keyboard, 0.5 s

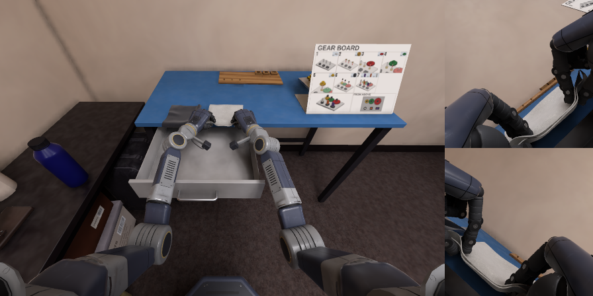R 55 467 617, -26 67 69, -24 -74 63, 0, tips 15 36 125, 24 49 125, 6 51 127, -10 40 59, -21 40 54. L -50 469 618, 33 68 66, -30 74 -61, 0, tips 16 -38 125, 25 -52 126, 9 -52 127, -10 -41 57, -22 -42 51. Base. Head 0 46. Camera 1323, 0 72 70, 100 0 0

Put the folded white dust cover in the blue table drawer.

R> r46 s3 ring 0 2 -2 little -1 1 -2 L> r46 s4 ring -1 -1 -1
